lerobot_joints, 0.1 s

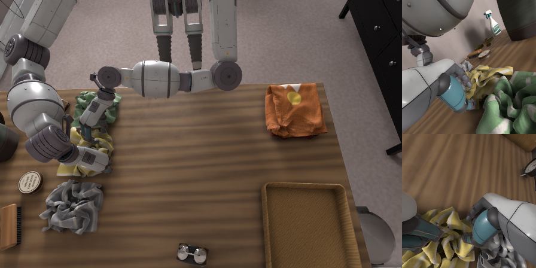R joints 81 40 -55 86 69 -90 -39, 753 -264 830, -12 -45 -89, 23 86 -46, 34, tips 21 31 153, 30 85 155, 6 85 155. L joints 71 8 -77 105 -4 -74 61, 627 -285 821, 32 -15 -93, -84 40 -35, 35, tips 21 -30 153, 30 -85 154, 6 -86 155. Torso joints 443. Base. Camera 1000 196 1641, -41 -6 -91, -1 100 -6
{"right_j1.pos": 81.4, "right_j2.pos": 40.3, "right_j3.pos": -54.8, "right_j4.pos": 85.7, "right_j5.pos": 68.9, "right_j6.pos": -90.1, "right_j7.pos": -38.9, "right_grip.pos": 29, "right_thumb_x.pos": 20.9, "right_thumb_y.pos": 30.5, "right_thumb_z.pos": 153.3, "right_index_x.pos": 30.0, "right_index_y.pos": 85.3, "right_index_z.pos": 155.0, "right_middle_x.pos": 5.7, "right_middle_y.pos": 85.0, "right_middle_z.pos": 154.7, "left_j1.pos": 70.7, "left_j2.pos": 8.2, "left_j3.pos": -77.0, "left_j4.pos": 105.0, "left_j5.pos": -3.9, "left_j6.pos": -73.9, "left_j7.pos": 61.3, "left_grip.pos": 29, "left_thumb_x.pos": 21.2, "left_thumb_y.pos": -30.2, "left_thumb_z.pos": 153.1, "left_index_x.pos": 30.2, "left_index_y.pos": -85.2, "left_index_z.pos": 154.3, "left_middle_x.pos": 5.5, "left_middle_y.pos": -85.8, "left_middle_z.pos": 154.7, "t1.pos": 443.2, "forward.pos": 0.0, "left.pos": 0.0, "turn_left.pos": 0.0}

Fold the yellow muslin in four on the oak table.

{"right_j1.pos": 81.1, "right_j2.pos": 40.3, "right_j3.pos": -55.3, "right_j4.pos": 85.5, "right_j5.pos": 68.2, "right_j6.pos": -89.9, "right_j7.pos": -39.4, "right_grip.pos": 29, "right_thumb_x.pos": 21.1, "right_thumb_y.pos": 30.5, "right_thumb_z.pos": 153.3, "right_index_x.pos": 30.0, "right_index_y.pos": 85.3, "right_index_z.pos": 155.0, "right_middle_x.pos": 5.7, "right_middle_y.pos": 85.1, "right_middle_z.pos": 154.7, "left_j1.pos": 70.1, "left_j2.pos": 8.3, "left_j3.pos": -77.4, "left_j4.pos": 104.8, "left_j5.pos": -5.9, "left_j6.pos": -73.4, "left_j7.pos": 62.2, "left_grip.pos": 29, "left_thumb_x.pos": 21.0, "left_thumb_y.pos": -30.4, "left_thumb_z.pos": 153.0, "left_index_x.pos": 30.2, "left_index_y.pos": -85.3, "left_index_z.pos": 154.2, "left_middle_x.pos": 4.7, "left_middle_y.pos": -86.4, "left_middle_z.pos": 154.8, "t1.pos": 443.5, "forward.pos": 0.0, "left.pos": 0.0, "turn_left.pos": 0.0}
